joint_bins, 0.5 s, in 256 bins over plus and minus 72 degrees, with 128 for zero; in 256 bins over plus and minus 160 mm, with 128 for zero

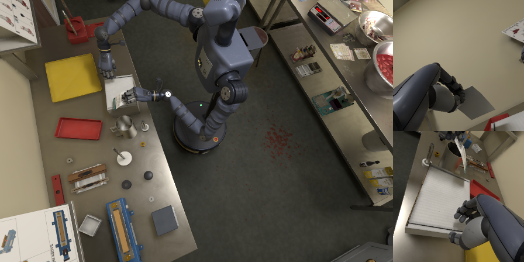R joints 81 52 -87 83 -72 60 142, 577 -230 1019, -8 -2 -100, 44 90 -5, 28, tips 15 25 124, 21 68 125, 4 68 125, -13 69 121, -27 70 109. L joints 20 14 -54 112 -65 -50 77, 553 -19 1089, 90 -18 -39, -39 2 -92, 0, tips 15 -41 123, 20 -50 125, 5 -52 125, -12 -45 120, -28 -49 109. Torso joints 776. Base. Camera 493 570 2062, -22 -27 -94, -92 36 11

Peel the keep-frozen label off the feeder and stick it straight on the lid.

128 128 128 128 128 128 128 75 128 128 128 128 128 128 128 128 128 128 128 128 128 128 128 133 104 112 89 87 117 155 0 128 128 128 128 128 128 128 128 128 128 128 128 128 128 128 129 128 128 128
